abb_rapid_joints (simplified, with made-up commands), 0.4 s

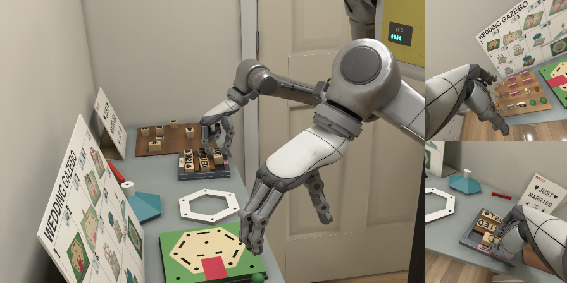R joints -22 13 11 132 16 -74 22, 378 -423 45, 7 18 -98, 92 -40 -1, 9, tips 16 33 134, 17 68 136, 7 48 68, -11 47 60. L joints 30 44 -39 134 25 -99 62, 551 200 218, 0 0 -100, -100 0 0, 104, tips 9 10 133, 25 -112 135, 6 -113 135, -11 -113 131. Torso joints 812. Base. Camera 866 688 596, -36 -84 -39, -91 41 -5
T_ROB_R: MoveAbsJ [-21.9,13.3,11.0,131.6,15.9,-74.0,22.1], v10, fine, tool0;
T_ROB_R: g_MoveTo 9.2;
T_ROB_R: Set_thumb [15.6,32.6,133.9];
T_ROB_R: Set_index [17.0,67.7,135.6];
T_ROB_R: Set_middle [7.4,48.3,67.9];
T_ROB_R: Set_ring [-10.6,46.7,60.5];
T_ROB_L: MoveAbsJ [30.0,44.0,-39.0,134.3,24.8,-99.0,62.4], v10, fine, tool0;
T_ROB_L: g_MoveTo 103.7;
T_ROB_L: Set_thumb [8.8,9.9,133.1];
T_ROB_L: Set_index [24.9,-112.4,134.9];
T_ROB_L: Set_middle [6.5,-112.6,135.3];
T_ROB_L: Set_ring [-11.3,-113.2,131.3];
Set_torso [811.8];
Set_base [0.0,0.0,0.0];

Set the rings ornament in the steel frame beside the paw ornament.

T_ROB_R: MoveAbsJ [-22.3,13.5,10.7,131.0,15.9,-72.9,22.2], v20, fine, tool0;
T_ROB_R: g_MoveTo 8.7;
T_ROB_R: Set_thumb [15.6,31.4,133.9];
T_ROB_R: Set_index [17.0,68.6,135.5];
T_ROB_R: Set_middle [7.4,47.8,68.3];
T_ROB_R: Set_ring [-10.6,45.9,60.8];
